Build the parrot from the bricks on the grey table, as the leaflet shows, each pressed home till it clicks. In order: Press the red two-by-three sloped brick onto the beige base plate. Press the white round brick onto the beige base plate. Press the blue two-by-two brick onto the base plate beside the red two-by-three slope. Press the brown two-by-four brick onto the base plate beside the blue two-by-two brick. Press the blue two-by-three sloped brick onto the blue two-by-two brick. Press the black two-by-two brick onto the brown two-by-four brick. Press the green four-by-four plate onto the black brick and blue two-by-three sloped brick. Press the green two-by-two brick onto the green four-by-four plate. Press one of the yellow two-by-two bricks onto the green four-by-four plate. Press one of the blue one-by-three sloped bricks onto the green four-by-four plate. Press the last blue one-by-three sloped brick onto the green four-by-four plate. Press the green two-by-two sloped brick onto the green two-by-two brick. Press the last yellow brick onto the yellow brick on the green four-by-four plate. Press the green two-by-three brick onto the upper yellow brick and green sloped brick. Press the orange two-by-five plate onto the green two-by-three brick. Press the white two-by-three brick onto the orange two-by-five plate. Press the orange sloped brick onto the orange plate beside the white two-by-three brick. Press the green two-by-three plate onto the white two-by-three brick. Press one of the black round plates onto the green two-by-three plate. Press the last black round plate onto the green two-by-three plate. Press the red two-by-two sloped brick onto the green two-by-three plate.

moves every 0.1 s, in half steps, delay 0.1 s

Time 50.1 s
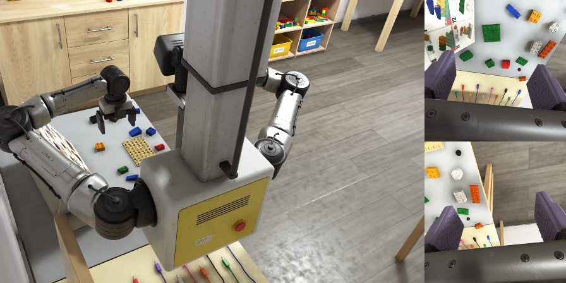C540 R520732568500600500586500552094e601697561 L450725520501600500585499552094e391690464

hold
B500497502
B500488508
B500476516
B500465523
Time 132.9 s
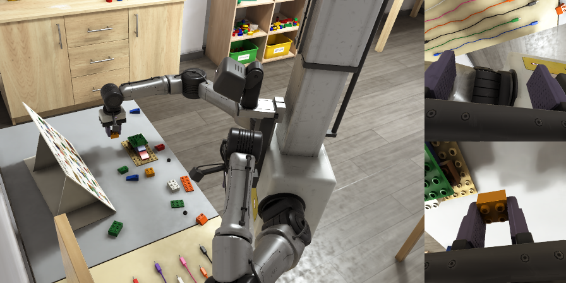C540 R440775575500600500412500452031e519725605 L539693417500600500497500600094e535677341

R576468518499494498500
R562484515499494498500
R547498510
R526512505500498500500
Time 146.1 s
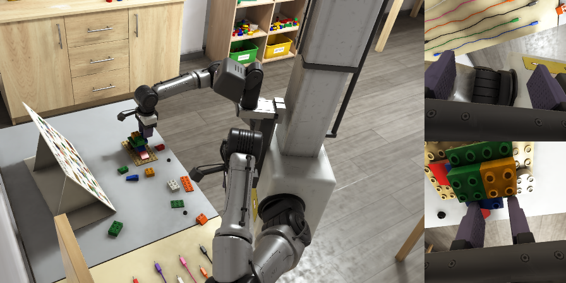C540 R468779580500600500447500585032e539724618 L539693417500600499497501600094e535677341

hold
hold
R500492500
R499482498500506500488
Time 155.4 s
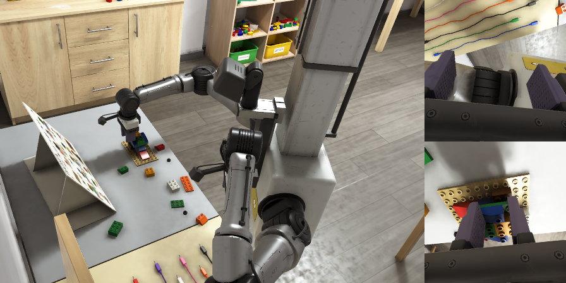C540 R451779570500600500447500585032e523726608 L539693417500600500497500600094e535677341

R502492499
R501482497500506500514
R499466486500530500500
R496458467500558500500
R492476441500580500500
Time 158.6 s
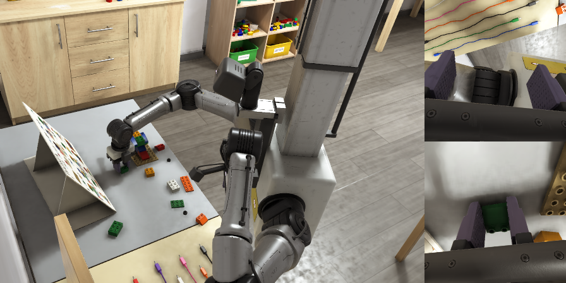C540 R449792541500600500573500568031e509736595 L539693417500600499497501600094e535677341

R501460504500440500500e501470508
R502456506500418500500
R504450509500406500500
R508450516500400500500
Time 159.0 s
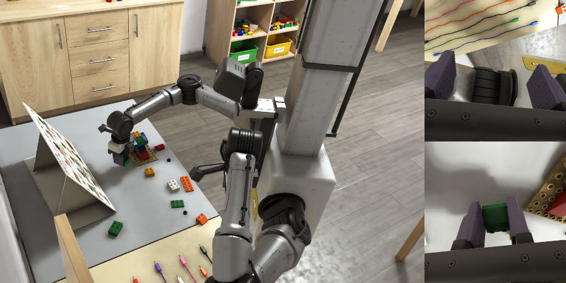C540 R449782542500600500527500596031e510730597 L539693417500600499497501600094e535677341

R512452521500398500500
R517456526500400500500
R519462531500400500500e522476524
R521466537500398500500e525476525
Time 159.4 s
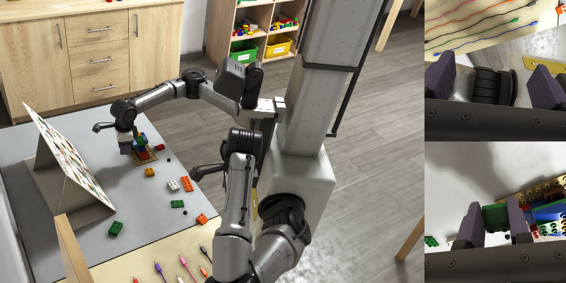C540 R452773548499600500455500589031e514725601 L539693417500600500497500600094e535677341

R522472541502398499500e530482527
R525480542502400499500e535488529
R526486544500400500500e537492528
R526492545499398498500e536492527
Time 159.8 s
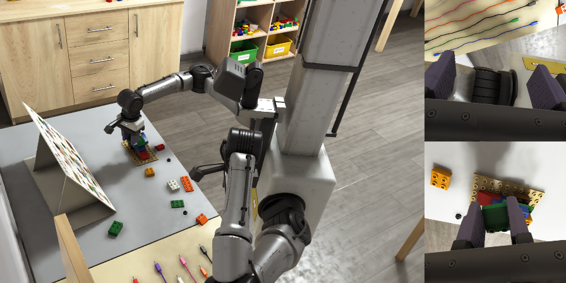C540 R457768557500600500406500535031e522722608 L539693417500600500497500600094e535677341

R526496545500400500500e538494526
R523502542500408500500e537498524
R521508537500418500500e534498521
R517514526500432500500
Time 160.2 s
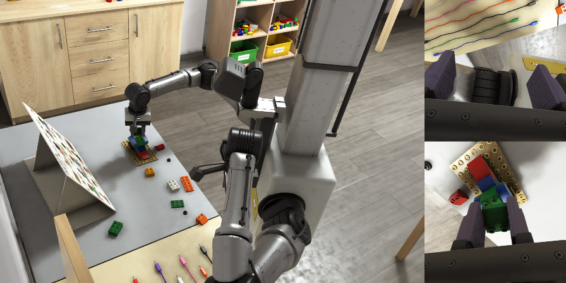C540 R463768566500600500405500469031e529721613 L539693417500600500497500600094e535677341

R511516517500450500500
R503518507500472500500
R501520502
R500520500
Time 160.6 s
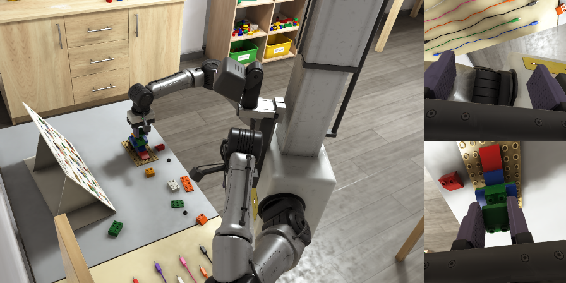C540 R464772568500600500415500447031e531722614 L539693417500600500497500600094e535677341

R500516500
R500512500
R500508500
hold
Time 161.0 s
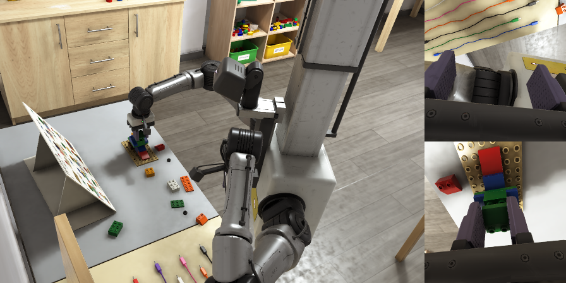C540 R464775568500600500415500447031e531723614 L539693417500600499497501600094e535677341

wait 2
R500502500
R499506498
R499508498
R500508500
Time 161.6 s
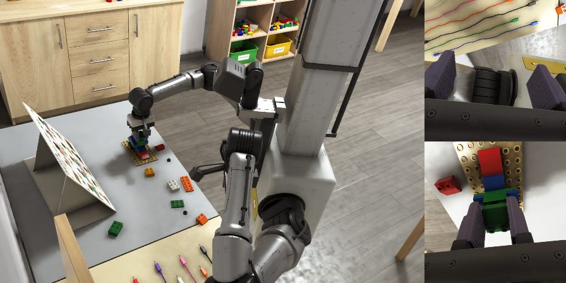C540 R464776568500600500415500447031e531724614 L539693417500600499497501600094e535677341

R500510500
R500514500
R500518500
R500520500
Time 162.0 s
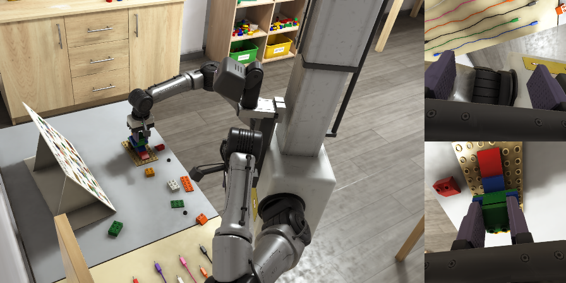C540 R464777568500600500415500447031e531724613 L539693417500600500497500600094e535677341

hold
R502518499
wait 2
R502510499500500500511
R502502499
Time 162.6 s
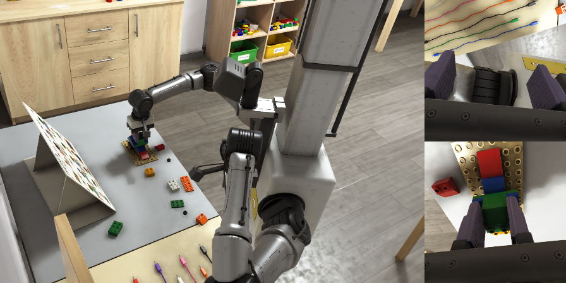C540 R464777568500600500415500447031e531724613 L539693417500600500497500600094e535677341

hold
hold
hold
R500498500
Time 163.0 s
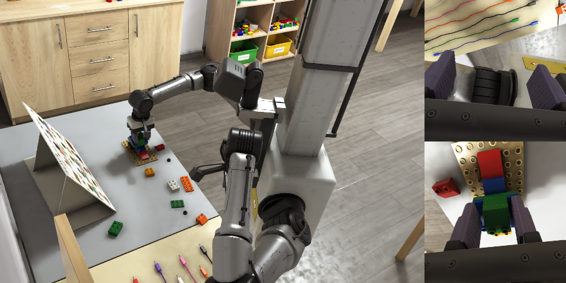C540 R464778568500600500415500447042e531724614 L539693417500600500497500600094e535677341

hold
hold
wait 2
R500478500
R502462495500500500504
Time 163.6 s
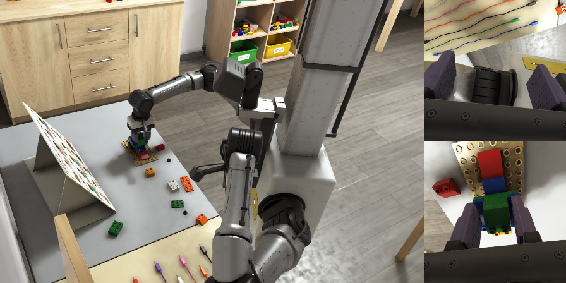C540 R464777568500600500415500447042e531724614 L539693417500600499497501600094e535677341

R512466470500504500500
R525488439500508500500
R537518413500512500500e474506484
R542544400499514498500e466512479
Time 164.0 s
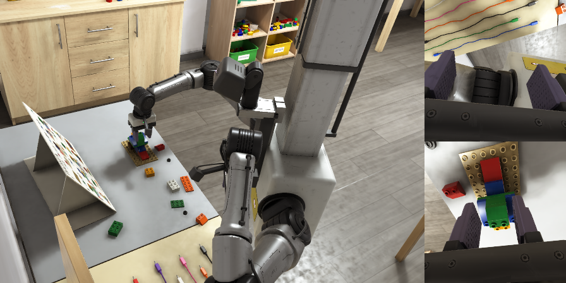C540 R468772559499600500413500451046e529723612 L539693417500600500497500600094e535677341

R540558409499514498500
R533560425500512500500
R521552451500508500500
R511542474500506500500
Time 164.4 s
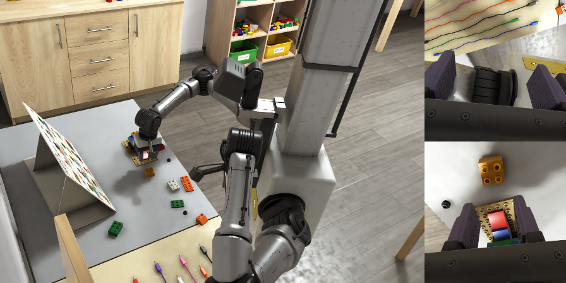C540 R475784541500600500409500459046e522729607 L539693417500600499497501600094e535677341

R503524492
hold
R500500500
hold
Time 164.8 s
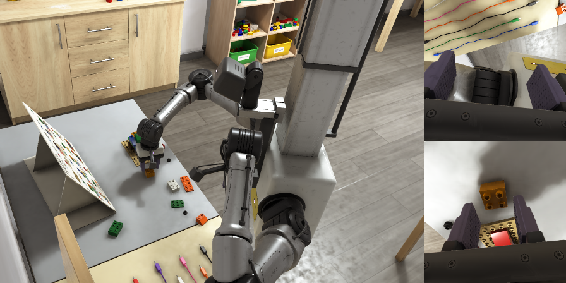C540 R476788539500600501408500461046e521730606 L539693417500600499497501600094e535677341

R500502500
R500512500
R500522500
R500528500
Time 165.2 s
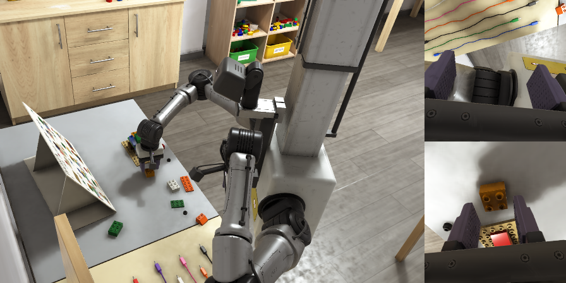C540 R476790539500600500408500461046e521731606 L539693417500600500497500600094e535677341

R500526500500500500460
R500518500500500500460
R500510500498500501460
R500504500
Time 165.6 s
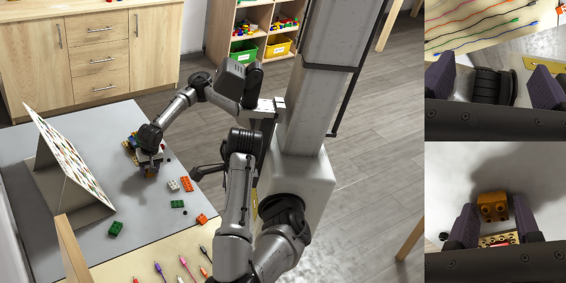C540 R476794539500600500408500461046e521733606 L539693417500600499497501600094e535677341

R500502500500500500500
R500500500
hold
hold
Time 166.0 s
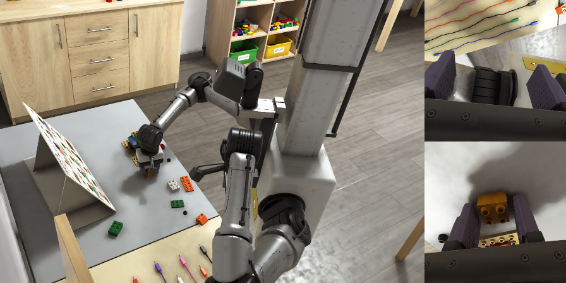C540 R476795539500600500408500461036e521733606 L539693417500600499497501600094e535677341

R500500500500500500464
hold
R500500500
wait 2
R500488500
R501474502
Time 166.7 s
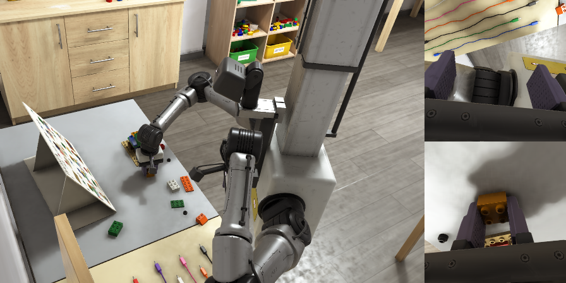C540 R476794539500600500408500461031e521733606 L539693417500600499497501600094e535677341

R496450506500498500500
R492430514500494500500
R485416532500492500500
R476416553500492500500
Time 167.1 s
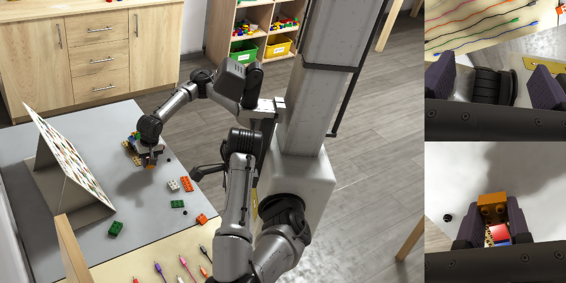C540 R475780542499600500409499458031e523727608 L539693417500600499497501600094e535677341

R467426569499492498500
R462438579499492498500
R457452588500492500500e524472516
R455466593503492501500
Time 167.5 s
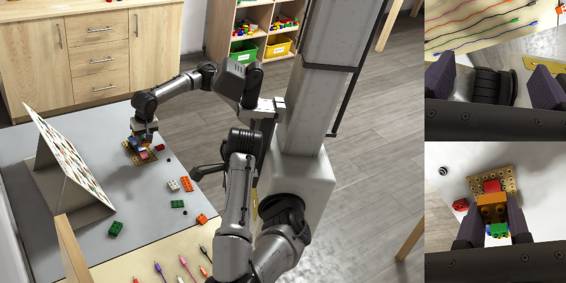C540 R467767559500600499412500453031e529721612 L539693417500600500497500600094e535677341

R458480590503494501500
R462490579500494500500
R470504561500494500500
R477514546
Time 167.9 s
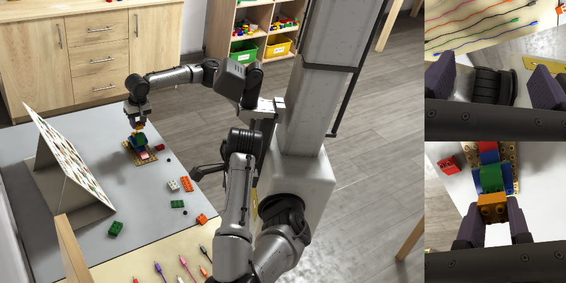C540 R459764576501600499414500448031e531720614 L539693417500600500497500600094e535677341

R488520524
R496520506
R499518498
R499516498
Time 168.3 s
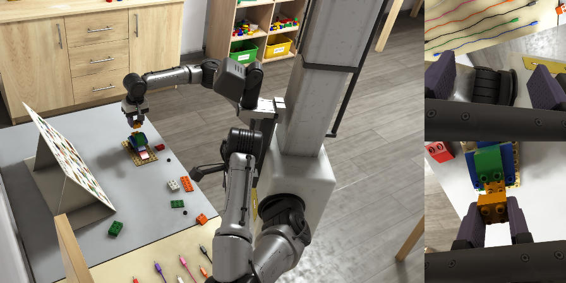C540 R457768578500600500415500448031e531721614 L539693417500600499497501600094e535677341

R500512500
R502508499
R502504499
hold
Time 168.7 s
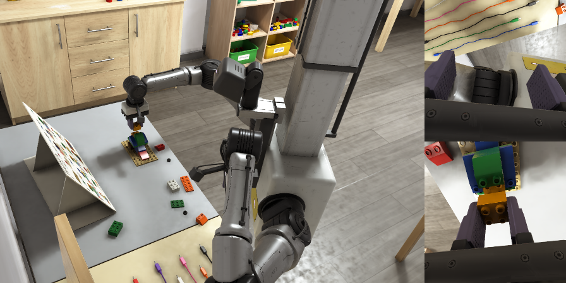C540 R457770578500600500415500448031e531722614 L539693417500600499497501600094e535677341

hold
R500512500500498500500
R500524500
R502526499
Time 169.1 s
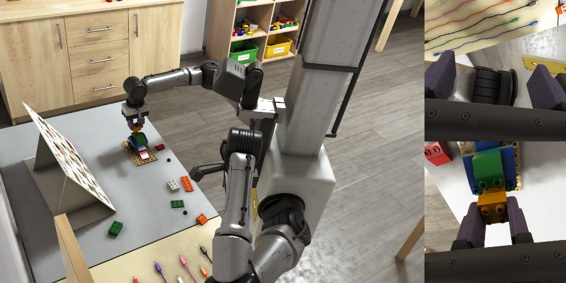C540 R457772578500600500415500447031e531723613 L539693417500600500497500600094e535677341

R501518497
R501512497
R499510498
R500508500
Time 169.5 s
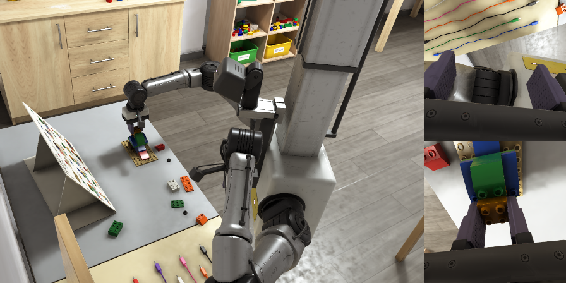C540 R458775578500600500415500447031e531724613 L539693417500600499497500600094e535677341

R500508500
R500510500
R500512500
R500516500
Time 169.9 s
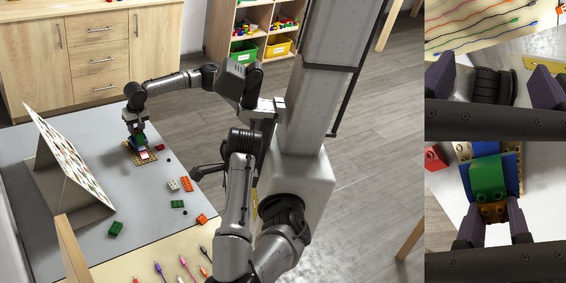C540 R457776578500600499415500447031e531724613 L539693417500600500497500600094e535677341

R500520500
R500516500
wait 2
R502508499500500500511
R502502499
hold
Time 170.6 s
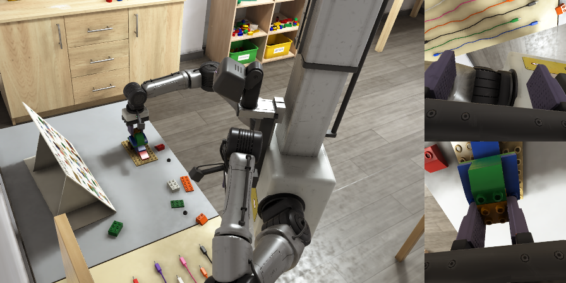C540 R457777578500600500415500447031e531724613 L539693417500600500497500600094e535677341

hold
hold
hold
hold
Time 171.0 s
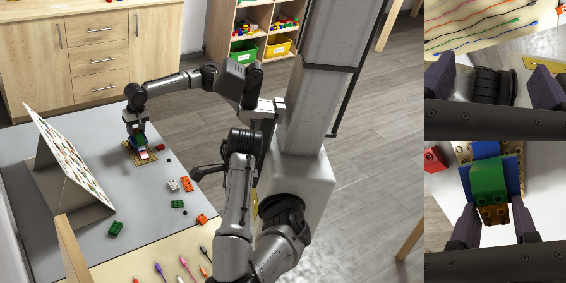C540 R458777578500600500415500447042e531724613 L539693417500600500497500600094e535677341

hold
R500480500
R500460496500504500520e498478501
R499452470500522500500e490478495
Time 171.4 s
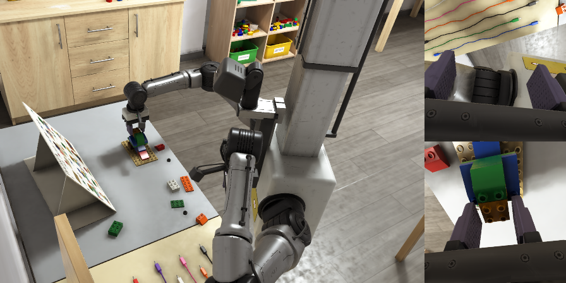C540 R458773578500600500414500448042e531722613 L539693417500600499497501600094e535677341

R497458439500544500500
R500474406500560500500
R500488384500570500500
R499502378500572500500
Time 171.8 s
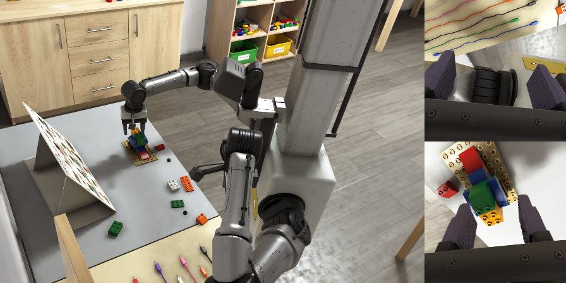C540 R457767560500600500401500486062e523721609 L539693417500600499497501600094e535677341

R499508378500574500500
R499512378500574500500e435508444
R499514378499574498500e435508438
R499518378499574498500e437512432
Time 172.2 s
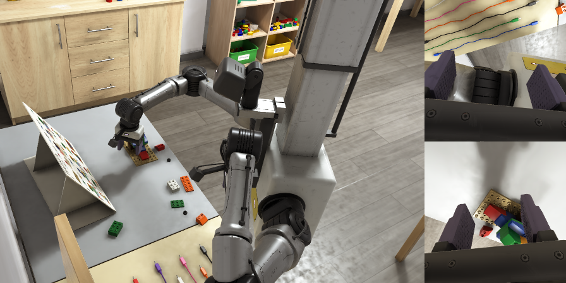C540 R457769534500600500408500539062e509724597 L539693417500600499497501600094e535677341

R500520380500574500500
R500522380500574500500
R500524380498574501500
R498524380498574501500
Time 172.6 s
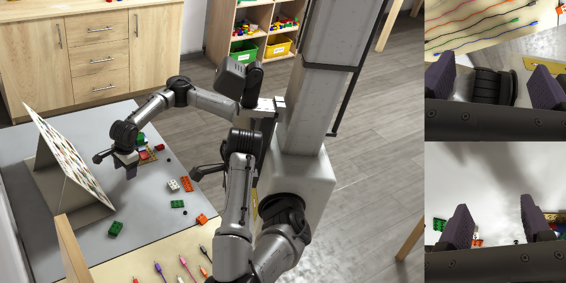C540 R457774508500600500441500581062e496728579 L539693417500600499497501600094e535677341

R498528380500574500500e454518404
R499530382500574500500
R500532384500572500500
R501536394498568501500
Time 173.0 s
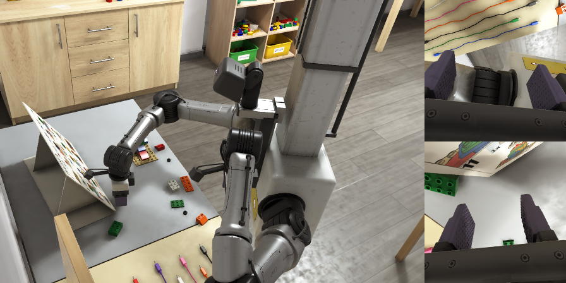C540 R457780483500600500490500600062e488733558 L539693417500600499497501600094e535677341

R500538408498560501500
R500534435500546500500
R499526460500532500500
R500514483501516502500
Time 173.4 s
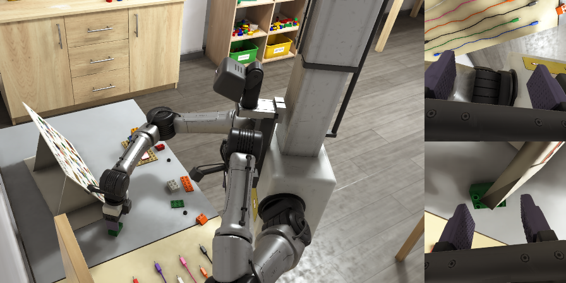C540 R457787468501600500526500597062e486739544 L539693417500600499497501600094e535677341

R500506496
R500502500500500500500
hold
hold
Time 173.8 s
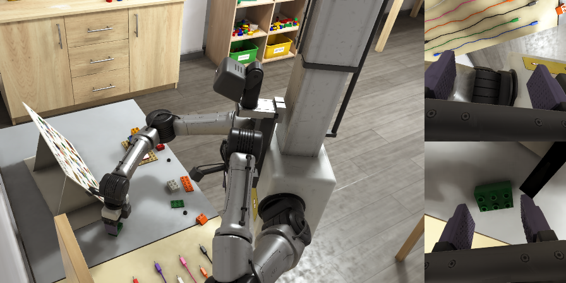C540 R457788467500600500528500596062e486739543 L539693417500600499497501600094e535677341

R500510500
R501522502
R501530502
R500526500500500500460
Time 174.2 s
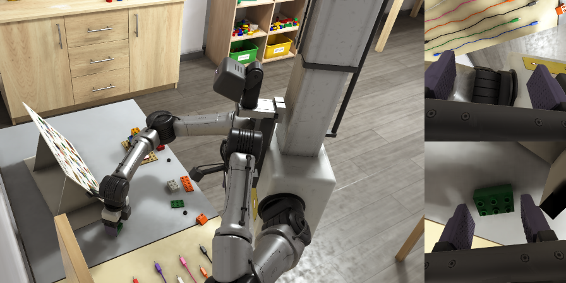C540 R457792467500600500528500596062e486741543 L539693417500600499497501600094e535677341

R499518498498500501460
R498510501498500501460
hold
R500502500500500500460
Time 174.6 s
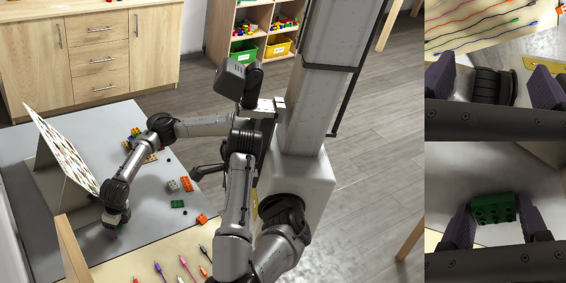C540 R457794467500600500527500596048e487743543 L539693417500600500497500600094e535677341

R500500500500500500460
R500500500500500500490
R500500500500500500490
R500500500500500500490
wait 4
R500486500e496484500
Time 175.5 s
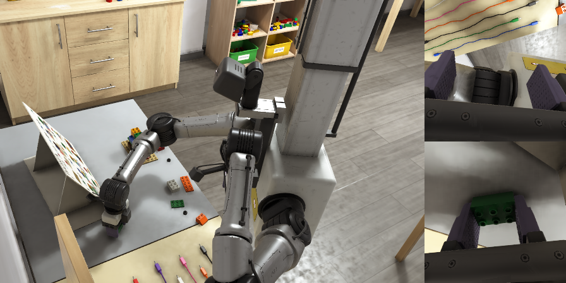C540 R457794467500600499527500596047e487743543 L539693417500600499497501600094e535677341

R501468504
R500450528500492500500
R500440560500482500500
R500442594500476500500
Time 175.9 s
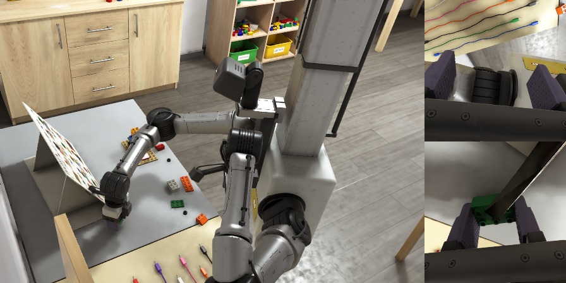C540 R457785473500600499521501598047e486737550 L539693416500600499497501600094e535677341

R503450617502474499500
R505458627502472499500
R505462629502472499500e541470611
R504468630500472500500e549468608
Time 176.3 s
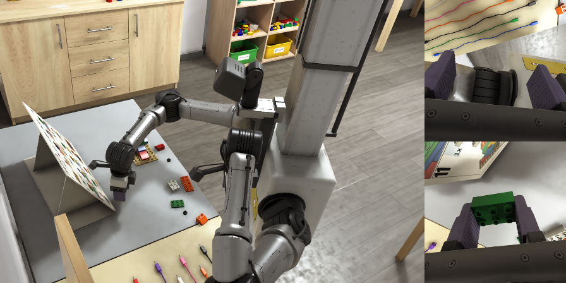C540 R458775499499600500501500600047e493731573 L539693417500600500497500600094e535677341

R504470632499472498500
R503474634501472497500
R504476632502472499500
R504478632500472500500
